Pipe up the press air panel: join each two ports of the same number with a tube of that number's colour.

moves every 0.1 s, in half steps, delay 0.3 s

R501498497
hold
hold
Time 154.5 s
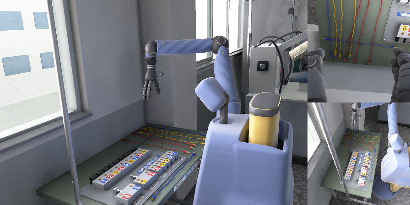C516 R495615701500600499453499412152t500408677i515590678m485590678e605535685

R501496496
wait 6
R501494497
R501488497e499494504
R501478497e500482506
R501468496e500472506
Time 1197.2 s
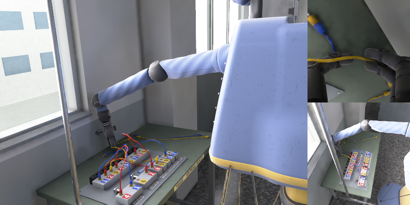C516 R425693662515598514473490596023t500478658i515521660m485525660e508562624

R498496501t500506498i500496499m500496499
R491496505
R490486503i500498499
R496466499
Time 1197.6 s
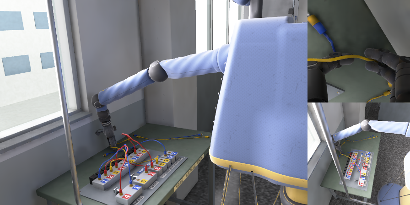C516 R425693662515598514473490596019t500481658i515520660m485524659e508562623

R501454497
R506456498t500500501i500500501m500501501
R504466499t500499501i500501501
R501482496
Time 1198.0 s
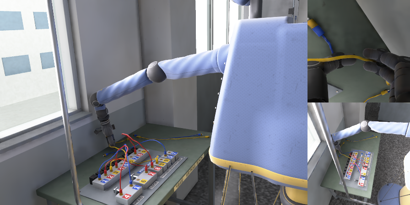C516 R422689663515598515472490596013t500484657i515518659m485521659e507559623

hold
hold
hold
hold
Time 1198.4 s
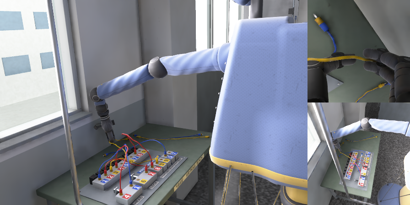C516 R423684664515598514472490596014t500483657i515518659m485522660e508557624

R505478496503500497500t500499501
R506462498506498492500
R513458500509494489500
R521464502513490488500
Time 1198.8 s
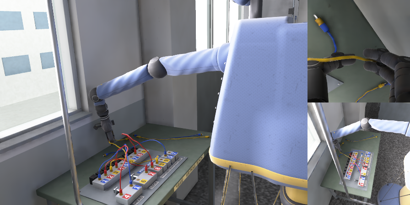C516 R423684664516598515472490596014t500483657i515518659m485522660e507556624

R527468506513488488500
R523474507511488488500e485488484
R516484503e483498480
R506492498503498497500
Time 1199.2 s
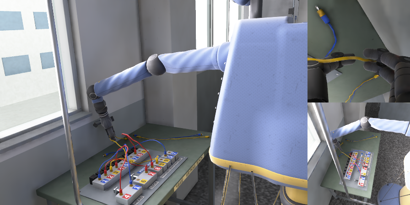C516 R426675665522595524466485593015t500482658i515518659m485522660e506550624

R503494497
hold
hold
hold
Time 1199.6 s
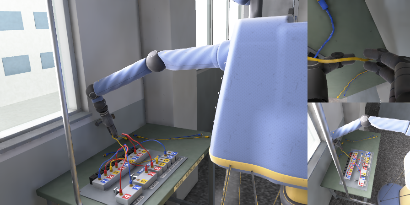C516 R428673666524593528461483590015t500482658i515518659m485522660e506548623

hold
R503508495498500501500
R504520492497500503500t500497502i500503502m500503502
R504524492495500504500t500489506i500512507m500510507
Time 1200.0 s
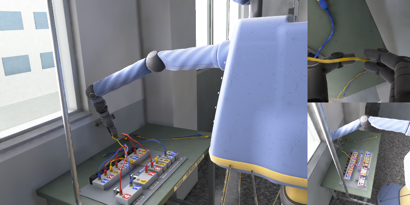C516 R428673666525593529461483590015t500482658i515518659m485522660e506548623

R506524492495500504500t500479510i500520510m500517510
R505524490497500505500t500479508i500520508m500516508
R503522491497500505500
R504520492495500504500
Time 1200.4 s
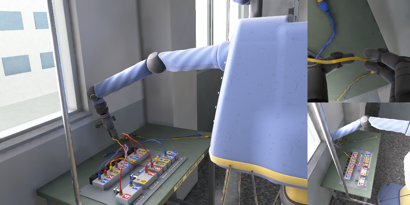C516 R428678665523594526461485591029t500475662i515525664m485528664e507551624

R504522492495500504500t500498501i500502501
R504522492497500503500
R504520492497500503500
R503510495
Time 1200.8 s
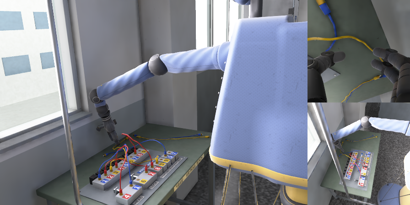C516 R429684664520595523462486591061t500458669i515541670m485541670e509555626

hold
hold
R501492496
R504482499502502499500
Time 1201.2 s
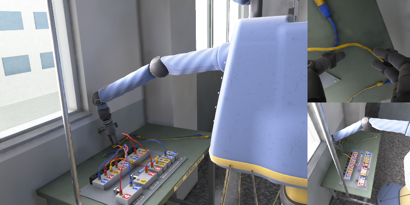C516 R429688663519596521462488592061t500457670i515542671m485541670e510557627

R507470502503504497500
R508460504505504496500
R508458504507504496500
R509458503506506494500e478488477
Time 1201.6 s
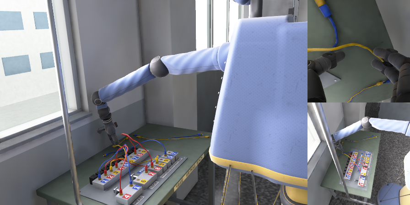C516 R429686664519596522463487592061t500458669i515542671m485541670e510555627

R509458503506506494500
R505460503505504494500
R507470502503504495500
R504480501503502497500
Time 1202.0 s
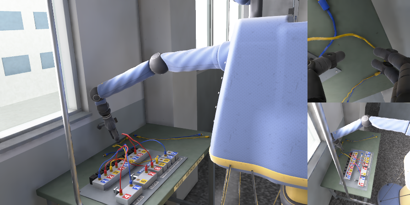C516 R431677665523594525466484593061t500458669i515542671m485541670e509549627

hold
hold
hold
R508504519498496501500t500502497i500496494m500496494
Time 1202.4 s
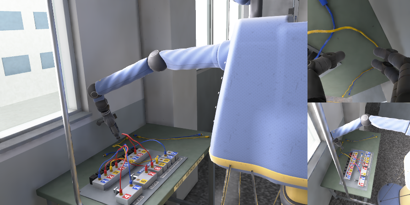C516 R432672666526593527467483593061t500458669i515542671m485541670e508548626

R516514543496492501500t500509491i500488489m500488490
R527528573496488501500t500511490i500488491m500489491
R532536595495484504500i500490495m500490495
R535540604495480504500t500504497i500493499m500493499e512544505
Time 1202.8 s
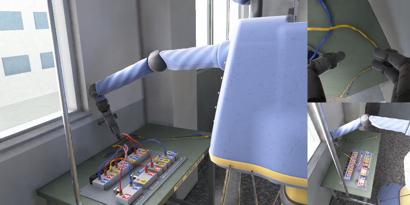C516 R433674671525593526465484592052t500461666i515536665m485536665e509549627

R536538608500480500500t500502499i500494499m500494499e498554488
R532530595512480492500t500503500i500494500m500495500e473572454
R526518578524482484500t500506500i500495500m500496500e455590424
R514500546529488485500m500497500e452586412
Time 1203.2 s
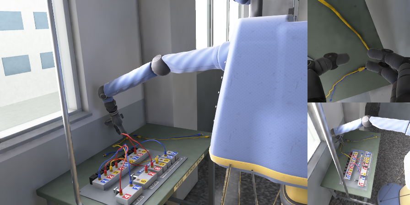C516 R439683694522594526453487587033t500470658i515525660m485525660e512557629

R510498518527494485500t500504500e457584417
R506490505519498492500t500504500e471558440
Rt500500499i500498499m500498499e488538468
Rt500502500i500500499m500499500
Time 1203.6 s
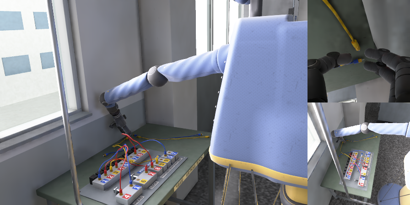C516 R443686708529586543443479580023t500475659i515521660m485521660e504571616

Ri500501500
R510494491i500501500m500501500
hold
R510502486500498500500
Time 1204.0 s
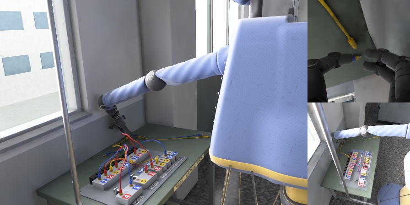C516 R443686708529584545443477579020t500477659i515520660m485520660e503573614

R513514481500496500500
R514522483
R512524484500498500500
R507522483
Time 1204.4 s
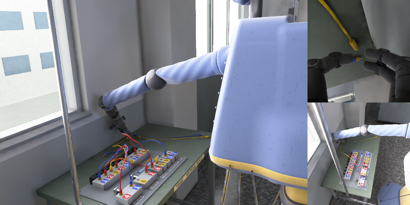C516 R443688706529584546442477578020t500478659i515521660m485521660e505570617

R508512491e494546468
R508508493e493544471
Re495532476
Re496524480
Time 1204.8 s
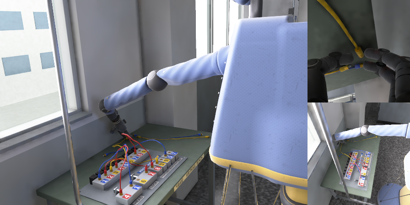C516 R443694705529584546441478577020t500478659i515521660m485521660e505575615

R508494493503498501500e497522482
Re497520484
Re495522483
R508496493500500500500e493522483
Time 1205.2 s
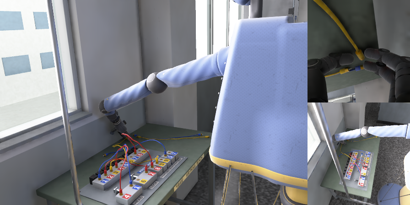C516 R443695705528584547440477577020t500478659i515521660m485521660e505576614

Re493520485
hold
R509494495t500499500
R512494498
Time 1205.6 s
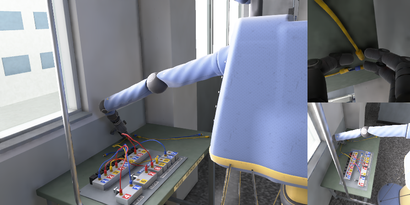C516 R443695705528584547440477577020t500479658i515521660m485521660e505576614

hold
R509496495
R508498493e490536468
R508498493e491534471
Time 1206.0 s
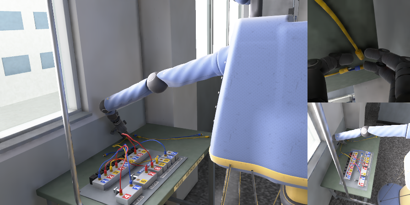C516 R444695706528584547440477577020t500478658i515521660m485521660e505576615

Rt500499501e494526481
Re496520487
Re496518487
Re496518487
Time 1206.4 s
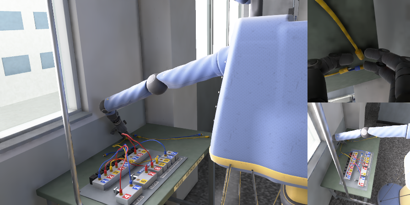C516 R444695706528584546440478577020t500478658i515521660m485521660e505578612

Rt500499502e496518487
Re496518489
Re496520489
Re496520487
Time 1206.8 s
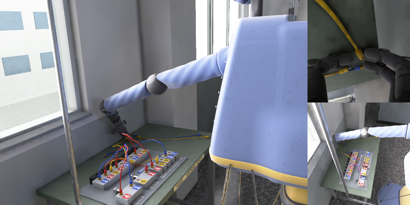C516 R444695706529584546441478577020t500478658i515521660m485521660e504578612

Rt500504500i500495500m500495500e496518487
Re496518487
Rt500504500e496518489
Rt500503500i500496500m500495500e496518489
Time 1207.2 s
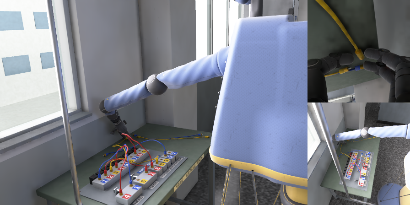C516 R444695706529584546440478577018t500479658i515520660m485520660e504578612

Rt500503500i500496500m500495500e496520487
Rt500503500e495520485
Rt500504500i500496501m500495500e495520485
Rt500504500i500496501m500495500e495520485
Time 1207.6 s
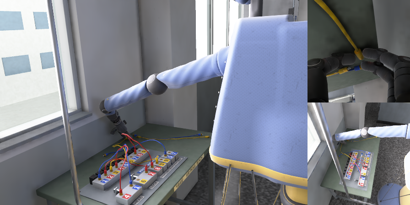C516 R444695706528584547441477577009t500484658i515516659m485514660e505578613

Rt500504500i500496501m500495500e495520485
Rt500503498i500497499m500498499e495520485
Rt500511492i500490495m500493495e495522485
Rt500519485i500484490m500487490e495522483
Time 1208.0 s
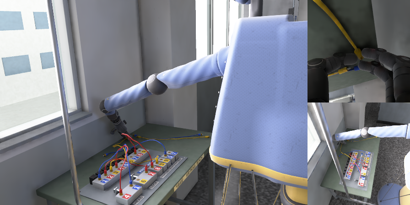C516 R443695706528584547441477577002t500486659i515515660m485508660e505578613

Rt500520484i500481489m500487491e495522483
Rt500521484i500479489m500490494e495522483
Rt500521485i500478489e495520483
Ri500477489e495520483
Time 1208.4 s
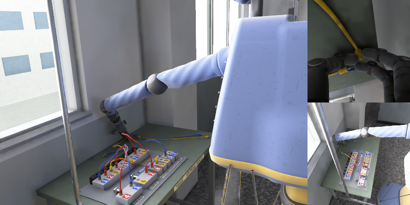C516 R443695706528584547441477577000t500488658i515516659m485501654e505578613

Rm500491495e495522483
Re495522483
Re495522483
Rt500521485i500476488m500491494e495522483
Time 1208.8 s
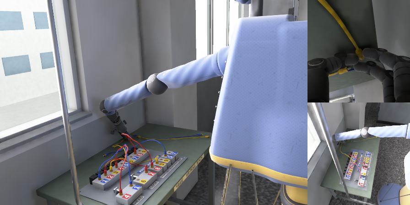C516 R443695706528584547441477577000t500489658i515517660m485500655e505578613

Rt500512493i500487495m500495497e494524481
R510500493t500500499i500499500m500500499e493528477
Rt500498500i500501500m500502500e493528477
Rt500497500i500503501m500503500e494524481
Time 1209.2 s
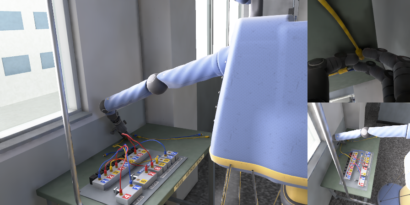C516 R443695706528584547441477577000t500489659i515516660m485499656e505578613

Rt500496500i500505501m500504500e495520485
Rt500492500i500510502m500513502e496520487
Rt500490500i500513502m500516503e495520485
Rt500490501i500513502m500514503e495518485
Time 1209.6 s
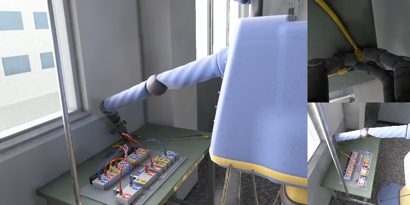C516 R443695706528584547441477577001t500486658i515516658m485502656e504579612

Rt500491501i500510501m500509502e496518487
Rt500493502i500500501e496518489
Ri500493500e499516490
Rt500495503i500490500e499516490
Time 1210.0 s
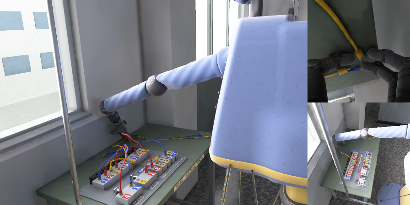C516 R443695706528584546440477577023t500478657i515530660m485518659e504579611

Rt500496503m500501501e498518488
Rt500497503e498518488
Rt500498503e499518490
Re500518492
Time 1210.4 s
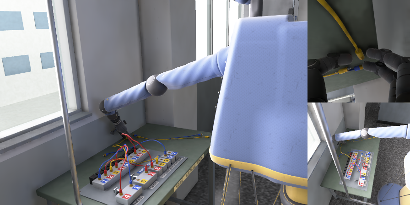C516 R444695706528584546441478577023t500475658i515522660m485520659e504579611

Rt500499503e499516490
Re499516490
Rt500499503e499518490
Re499518490
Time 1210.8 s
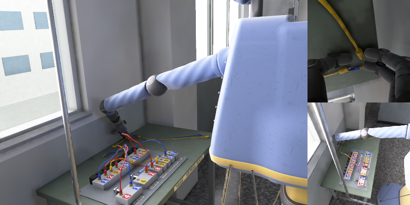C516 R444695706528584546440478577022t500476658i515521660m485520660e504579611

Rt500499503e498518488
Re499518490
Rt500504501i500495500m500495500e499518490
Rt500505500e499518490
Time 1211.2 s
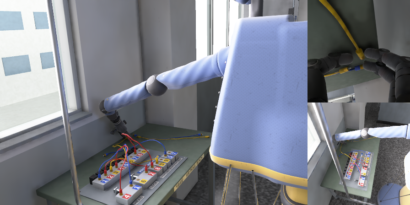C516 R444695706528584546440478577021t500477659i515521660m485520660e504579611

Ri500495500m500495500e499518490
Rt500504500i500495500m500495500e499516490
R508500491i500495500m500495500e498516488
Rt500504500m500495500e498518488
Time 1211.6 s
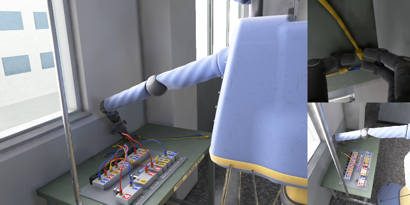C516 R444695706528584546441477577012t500482659i515517660m485516660e504580611

Rt500504500i500495501m500495500
Rt500504500m500495500
Rt500500499i500500501m500499500
Rt500507494i500494497m500495496
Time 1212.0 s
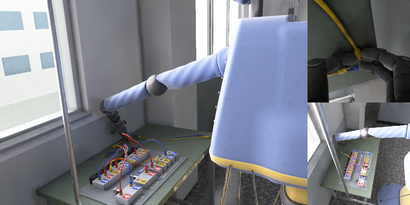C516 R443695706528584547441477577004t500486659i515515659m485510660e504579612

Rt500515489i500487493m500489492
Rt500521485i500481490m500484489
Rt500520486m500488493
Ri500479489m500490494
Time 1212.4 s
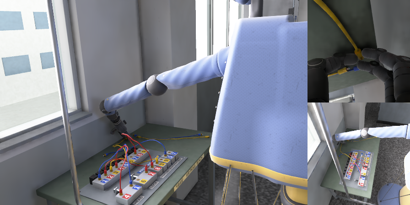C516 R443695706528584547441477577000t500487658i515516659m485504657e504579612

Rt500518488m500490494
Ri500478490m500490494
Ri500478489
hold
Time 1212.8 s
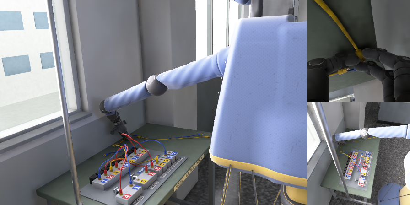C516 R443695706528584547441477577000t500491657i515516659m485500656e504579612

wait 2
Rt500513491i500484493m500492495
Rt500504498i500495499m500498499
Rt500499500i500501500m500501500
Rt500498500i500502500m500502500
Rt500497499i500503500m500504499
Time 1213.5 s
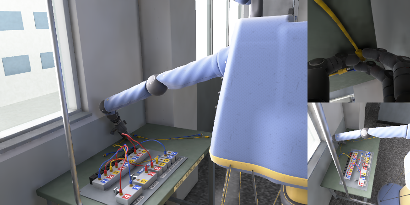C516 R443695706528584547441477577000t500490657i515516659m485500656e504579612

Rt500496499i500505501m500506500
Rt500489501i500511502m500516502
Rt500488502i500513503m500515504
Rt500489502i500512503m500512503
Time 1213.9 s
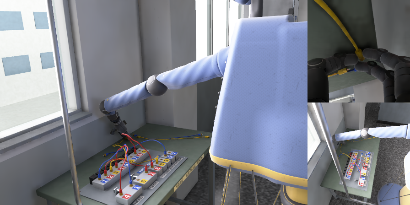C516 R443695706528584547441477577001t500487657i515517658m485504656e504579612

Rt500491502i500502501m500506502
Ri500495500
Rt500494503i500492499
Ri500493499
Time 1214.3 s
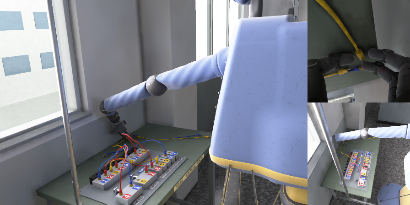C516 R443695706528584546440477577024t500478657i515530661m485519659e504579611

Rt500497504i500496500
Rm500501500
hold
R506496494t500498503e496516487
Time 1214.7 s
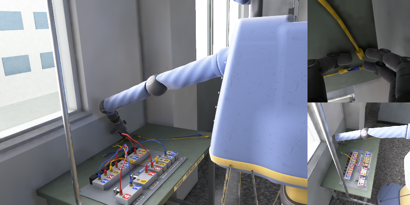C516 R443695706528584546441478577023t500475658i515522660m485520660e504579611

R505494494t500498503e495518485
R505498494t500499503e495520483
R506502494t500500502e497522482
Re498522486
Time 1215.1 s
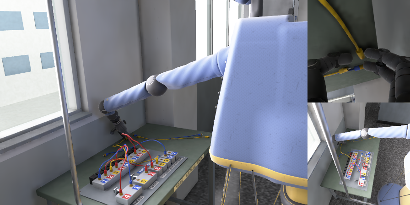C516 R443694706528584546440478577023t500475659i515521660m485521660e504580610

Rt500500501
Rt500500501
hold
R506500494t500500501
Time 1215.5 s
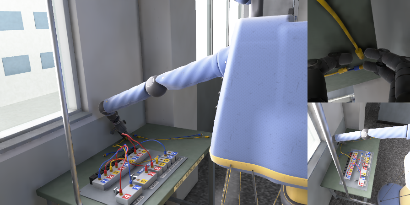C516 R443695706528584546440478577021t500477659i515521660m485521660e503581609

R504496492
R503494491t500500501
Re497512490
R506498492e499514490
Re500514492
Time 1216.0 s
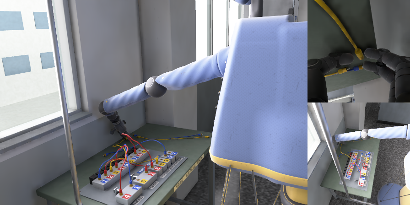C516 R442695706528584546440478577020t500478659i515521660m485521660e503581609

hold
hold
Rt500500501i500499500m500499500
Rt500504500i500495500m500495500
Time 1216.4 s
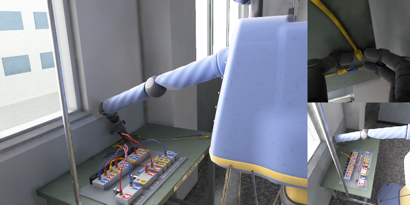C516 R442695706528584546440477577020t500478659i515521660m485520660e503581609

hold
Rt500504500i500495500m500495500
Rt500504500i500495500m500495500
Ri500495500m500495500
Rt500503500i500495500m500495500
Rt500504499i500495500m500495500
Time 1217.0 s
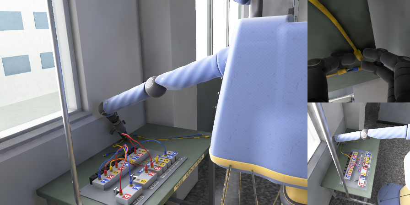C516 R442695706528584547441477577010t500483659i515517660m485515660e503581609

Rt500504499m500495500
Rt500504497i500496498m500497498
Rt500512491i500489494m500492494
Rt500519485i500483490m500487490
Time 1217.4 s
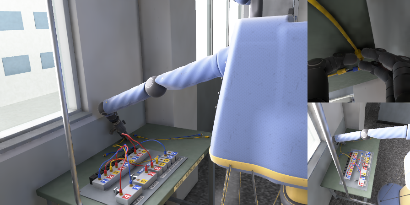C516 R442695706528584547441477577003t500486659i515514660m485509660e503581609

Rt500519486i500481489m500488492
Rt500519487i500479489m500490495
hold
Ri500478489
